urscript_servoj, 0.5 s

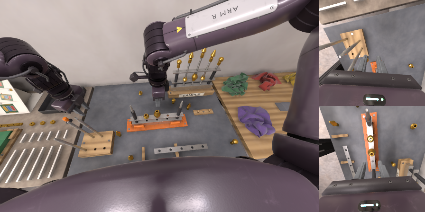R joints 128 15 -119 109 -61 29 92, 428 -32 1110, 0 1 -100, 100 -1 0, 36. L joints 136 62 -138 115 -76 16 -151, 428 323 1081, 0 -1 -100, 96 -29 0, 27. Torso joints 822. Base. Camera 127 -6 1520, 55 -6 -83, -11 -99 0
servoj([2.2359, 0.2687, -2.0824, 1.8976, -1.0596, 0.5031, 1.6056]) # right
rq_move(171) # right
servoj([2.3768, 1.0770, -2.4112, 2.0027, -1.3245, 0.2732, -2.6321]) # left
rq_move(192) # left
set_torso([0.822])
set_base([0.000, 0.000, 0.0000])

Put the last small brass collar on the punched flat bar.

servoj([2.3220, 0.6275, -2.2342, 2.0664, -1.1323, 0.4349, 1.3445]) # right
servoj([2.3782, 1.0772, -2.4114, 2.0010, -1.3260, 0.2741, -2.6340]) # left
set_base([0.000, 0.000, 0.0003])
